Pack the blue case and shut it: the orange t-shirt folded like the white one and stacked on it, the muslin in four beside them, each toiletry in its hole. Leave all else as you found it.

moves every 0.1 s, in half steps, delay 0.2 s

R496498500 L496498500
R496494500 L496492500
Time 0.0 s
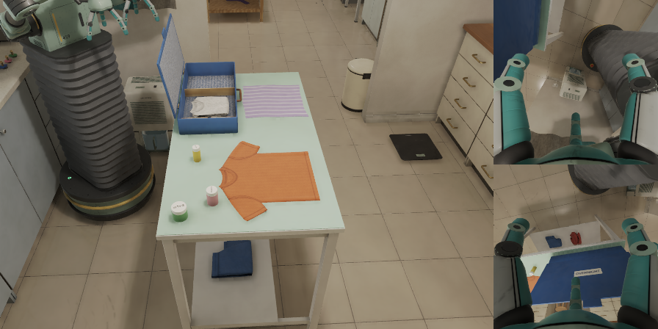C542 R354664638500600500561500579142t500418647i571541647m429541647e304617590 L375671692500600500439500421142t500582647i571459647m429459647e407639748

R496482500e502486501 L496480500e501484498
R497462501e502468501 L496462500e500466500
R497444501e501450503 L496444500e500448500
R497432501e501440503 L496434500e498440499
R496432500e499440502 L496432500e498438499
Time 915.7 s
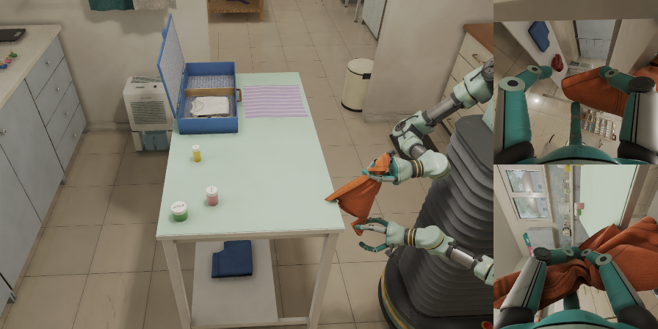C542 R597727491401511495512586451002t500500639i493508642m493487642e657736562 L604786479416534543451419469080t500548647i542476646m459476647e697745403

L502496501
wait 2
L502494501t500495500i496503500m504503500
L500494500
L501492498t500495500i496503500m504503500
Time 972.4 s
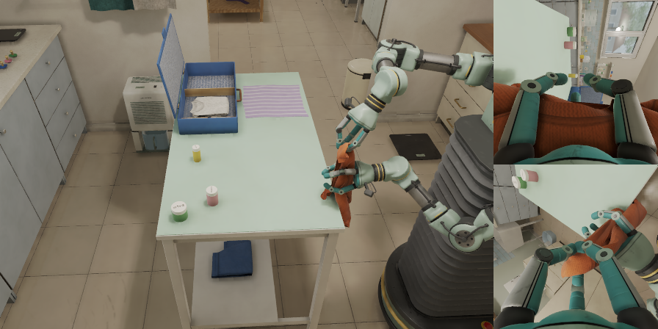C542 R573697492448582477585549482000t500495645i506502647m494509648e625657571 L565729488401511495493414450029t500522647i519489647m480489647e669742441

Lt500494500i495502500m505502500
Lt500494500i495502500m505503500
Lt500494500i495503500m504503500
Lt500494500i495503500m505503500
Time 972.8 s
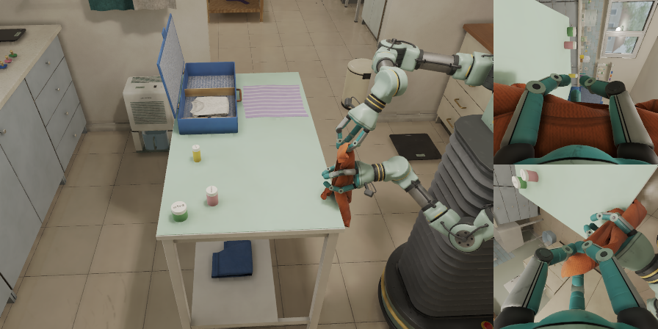C542 R573697492448582477585549482000t500495645i506502647m494509648e625657571 L565729488401511495493414450017t500514647i515492647m485491647e669742441

Lt500494500i495503500m505503500
Lt500494500i495503500m505503500
Lt500494500i495503500m505503500
Lt500494499i494504499m506503499
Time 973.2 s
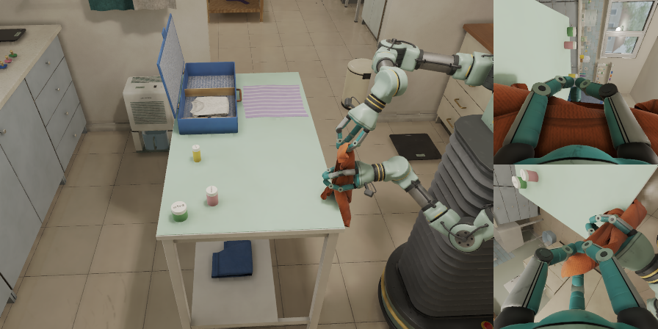C542 R573697492448582477585549482000t500495645i506502647m494509648e625657571 L565729488401511495493414450003t500507647i509495647m490494647e669742441

L504494500i493505499m507504499
Li492505498m507505498
L503492502t500490494i489507493m510507493
Lt500478486i474516479m525515480
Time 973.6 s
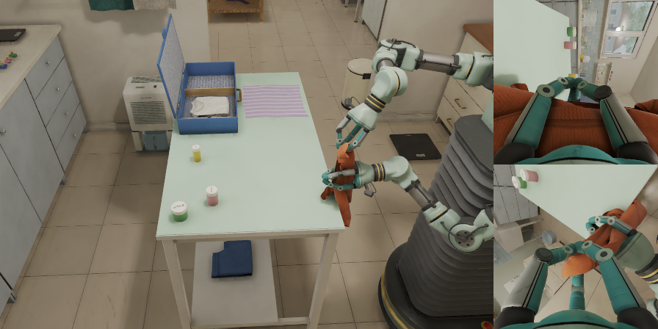C542 R573697492448582477585549482000t500495645i506502647m494509648e625657571 L565729488401511495493414450000t500505649i507495649m493495649e669742441

L503494502t500468476i463522464m536521465
L503494502t500465473i461524459m538523460
Lt500466474
L505494503m538523461
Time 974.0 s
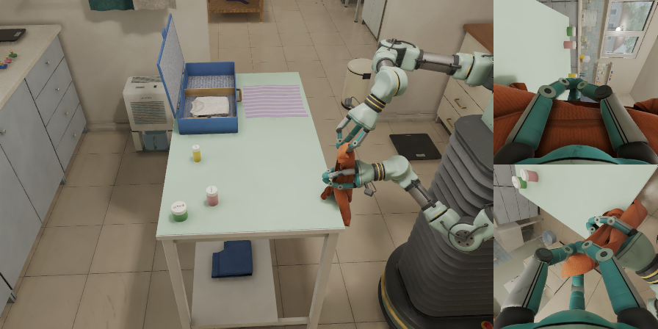C542 R573697492448582477585549482000t500495645i506502647m494509648e625657571 L565728489401511495493414450000t500504648i505495648m494495648e669742441

L505494503
L504492505
hold
hold
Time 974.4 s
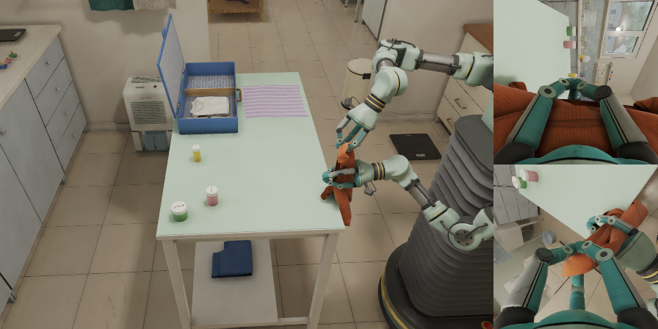C542 R573697492448582477585549482000t500495645i506502647m494509648e625657571 L565728489401511495493414450000t500503648i505495648m495495648e669742442

L503494502
L503494502
hold
L503494502
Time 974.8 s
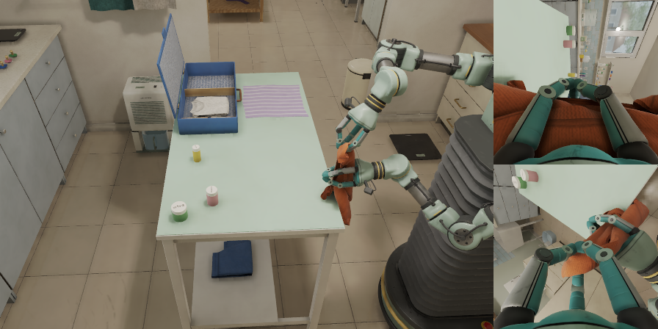C542 R573697492448582477585549482000t500495645i506502647m494509648e625657571 L565728490401511495493414450000t500503648i505495648m495495648e669742442

hold
L503494502
hold
L504494500
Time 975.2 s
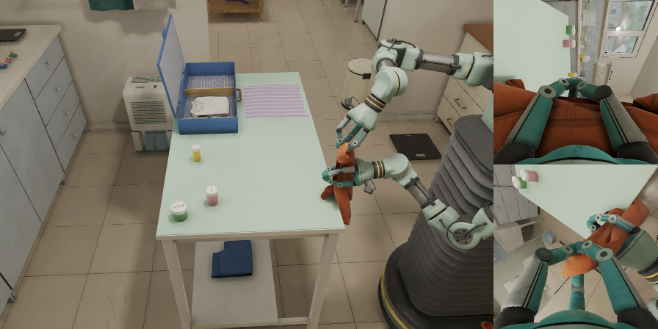C542 R573697492448582477585549482000t500495645i506502647m494509648e625657571 L565728490401511495493414450000t500503648i505495648m495495648e669742443

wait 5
R504486500 L501494498
R500486500 L496494500 B497500500
R493486500 L489494498 B494500500
R489486498 L487494499 B491500500
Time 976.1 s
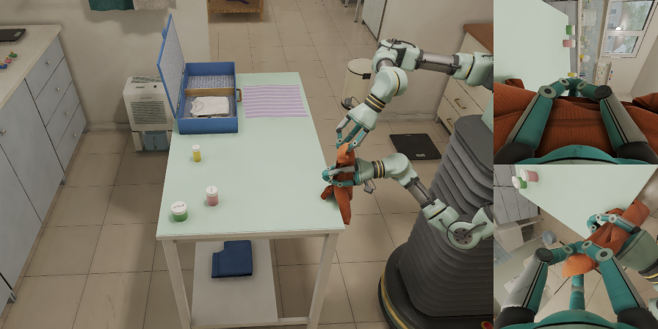C542 R573697492448582477585549482000t500495645i506502647m494509648e625657571 L565727491401511495493414450000t500503648i505495648m495495648e669742443

R485486498 L480494497 B489500500
R478486498 L473496497 B486500500
R472486499 L469496497 B485500500
R471486498 L468496499 B485500500
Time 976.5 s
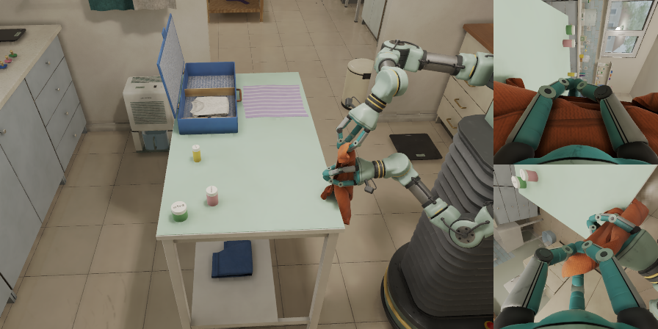C542 R574697492448582477585549482000t500495645i506502647m494509648e628658571 L566727491401511495493414450000t500503648i505495648m495495648e670740443

R471486498 L469496497 B486500500
R472488496 L469496497 B487500500
R475486499 L472494496 B489500500
R479486499 L478496498 B491500500
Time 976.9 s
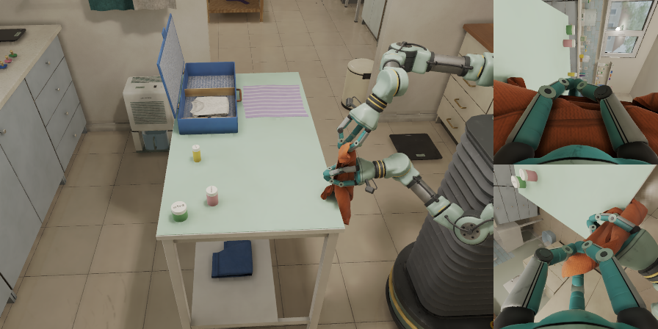C542 R574697492448582477585549482000t500495645i507502647m494509648e634659568 L566727491401511495493414450000t500503648i505495648m495495648e673738444

R488486500 L485496498 B493500500
R496486500
R503486499
hold
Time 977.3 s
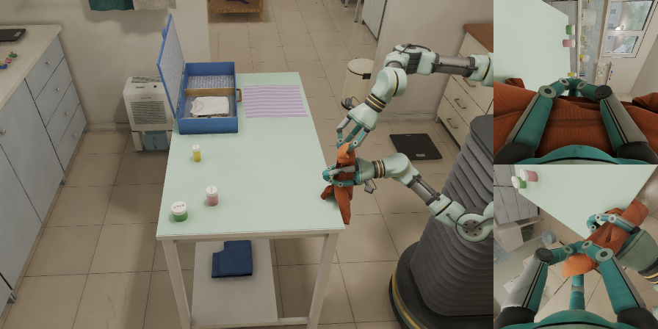C542 R573697492448582478585549482000t500495645i506502647m494509648e637660566 L566727491401511495493414450000t500503648i505495648m495495648e674735445

L503496499
hold
hold
hold
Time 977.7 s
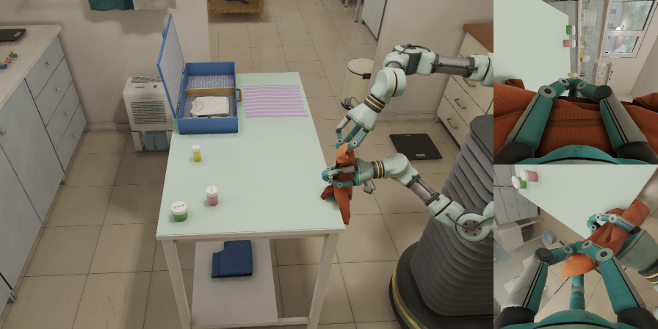C542 R573697492448582477585549482000t500495645i506502647m494509648e637660566 L565727491401511495493414450000t500503648i505495648m495495648e674735445

hold
hold
R514500500 L514496500
R523502500 L525496501
R535506501501500498500 L538496503
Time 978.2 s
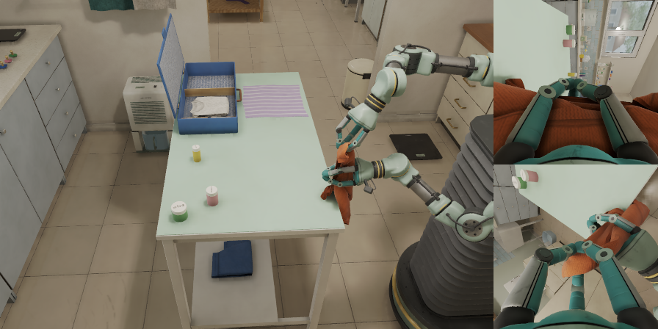C542 R573697492448582477585549482000t500495645i506502647m494509648e637660566 L565727491401511495493414450000t500503648i505495648m495495648e674735445

R543506503 L545498504
R547510504502500497500 L548500506
R552506504502500497500 L551504506
R552510504502500497500 L552504504
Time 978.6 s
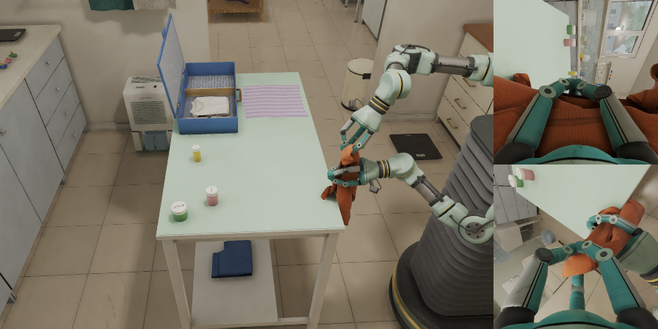C542 R577699492448582478585549482000t500495645i507501647m494509648e637661568 L571728491401511495493414450000t500503648i505495648m495495648e676737445

R553514502502500497500 L554508503
R553522502 L554514503501498503500
R554528503 L556520504
R552530504 L554528503
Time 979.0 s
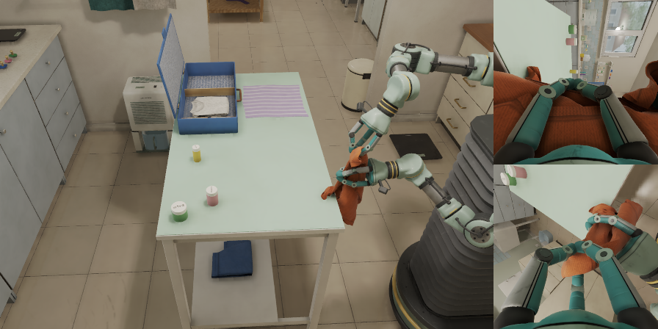C542 R585702492449583478586548483000t500495645i507501647m494509648e638661571 L579729492401511495493414450000t500503648i505495648m495495648e682741444

R550532503 L551532501500500500500
R544534501 L544536501
R538536500 L539538501e521510485
R532534501 L534538502e512506484
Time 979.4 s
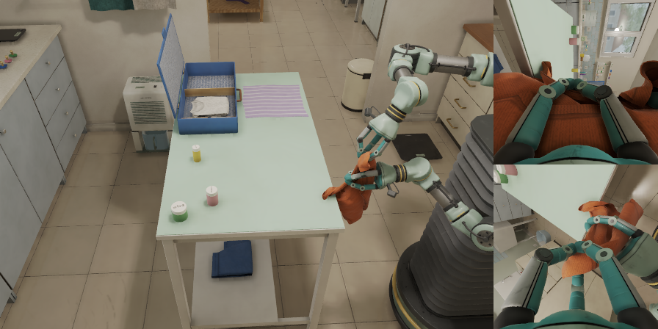C542 R592708493449584479586548483000t500495645i507501647m494509648e639663573 L587734492401510495494414449000t500503648i505495648m495495648e689745444

R527532503 L528538501e504502482
R522530502 L522534502e506504487
R516526501 L519530500e505504492
R513516499 L514522500
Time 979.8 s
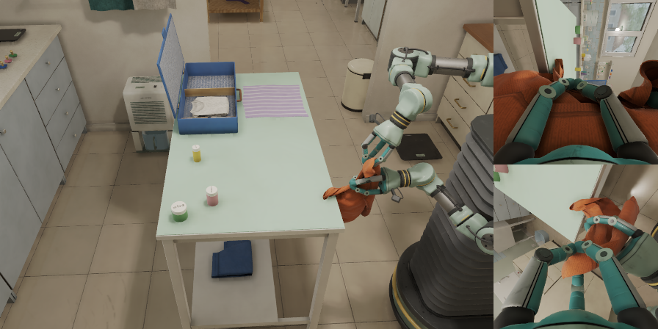C542 R597714493449584479586548483000t500495645i507501647m494509648e639667575 L591740493401510495494414449000t500503648i505495648m495495648e692747441

hold
hold
hold
L504500500
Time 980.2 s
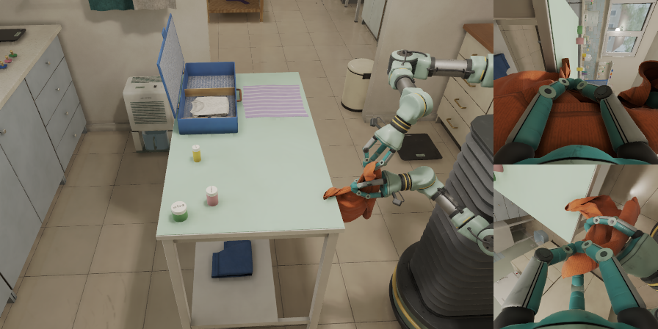C542 R598718493450584479586548483000t500495645i507501647m494509648e639669575 L593743493401510495494414450000t500503648i505495648m495495648e693748440

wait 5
R506492499 L513500501
L521500501e500500493
L521500501e500498493
R506492499
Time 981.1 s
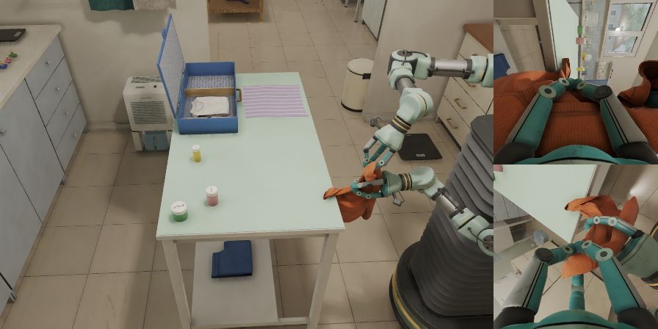C542 R598718493450584479586547483000t500495645i507501647m494509648e639669575 L593744493401510495494414450000t500503648i505495648m495495648e693748440

hold
hold
hold
hold
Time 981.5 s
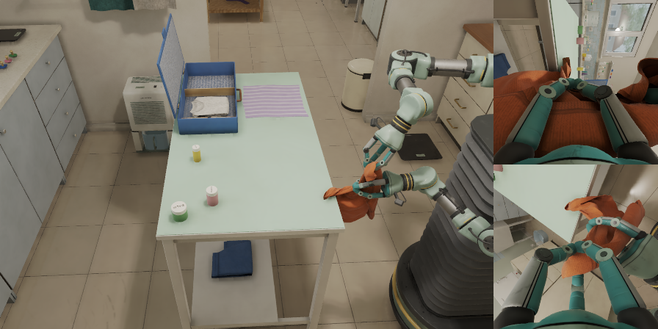C542 R599718493450584479586547483000t500495645i507501647m494509648e639669575 L594744493401510494494414450000t500503648i505495648m495495648e693748439

hold
hold
R510494499 L518500502
R515494498 L525500501e501502491
